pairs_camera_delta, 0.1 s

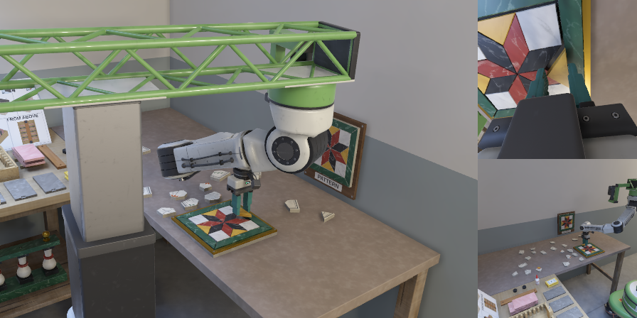R 9 166 1746, -5 92 39, 80 -20 57, 33. Base. Camera 897, 5 -92 -40

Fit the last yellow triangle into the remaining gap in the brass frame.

position x=-2 y=+2 z=+1 rotation rx=+0.1 ry=-0.1 rz=+0.0 grip=-33 | base forward=+0 left=+0 turn_left=+0.0
